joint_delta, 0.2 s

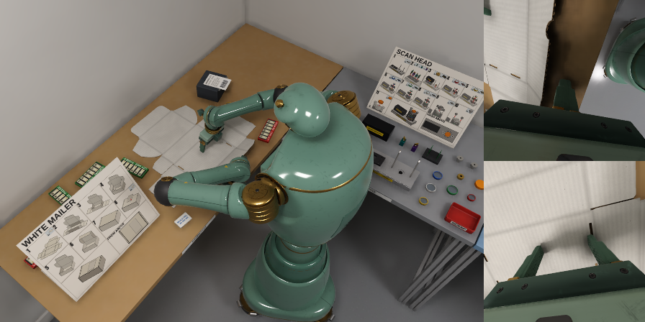R joints 66 13 -77 78 81 -100 93, 529 -43 877, 21 0 -98, 1 -100 0, 86. L joints 82 26 -118 131 68 -100 58, 328 92 879, 38 -1 -93, -93 0 -38, 0. Torso joints 366. Base. Camera -291 766 2301, 37 -46 -81, -78 -62 0

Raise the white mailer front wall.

R494497498489494510490500 L501502501499500503496500 B500500500
